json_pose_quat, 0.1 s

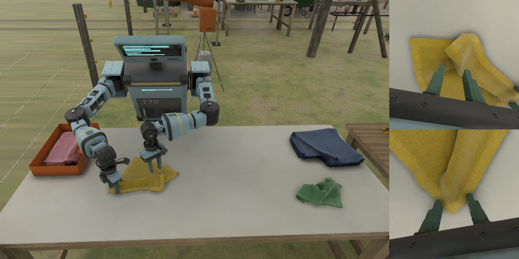R 614 -194 18, 1 0 -100, 71 70 1, 45. L 548 2 76, 12 7 -99, 57 -82 1, 34. Base. Camera 1417 136 931, -81 5 -58, 5 100 1
{"right": {"position": [0.614, -0.194, 0.018], "rotation": [0.002, 0.385, 0.923, 0.002], "gripper": 0.045}, "left": {"position": [0.548, 0.002, 0.076], "rotation": [0.017, -0.952, -0.299, -0.069], "gripper": 0.034}, "base": [0.000, 0.000, 0.000]}

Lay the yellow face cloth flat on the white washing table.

{"right": {"rotation": [0.003, 0.385, 0.923, 0.002]}, "left": {"position": [0.548, 0.002, 0.075], "rotation": [0.015, -0.951, -0.302, -0.066]}}
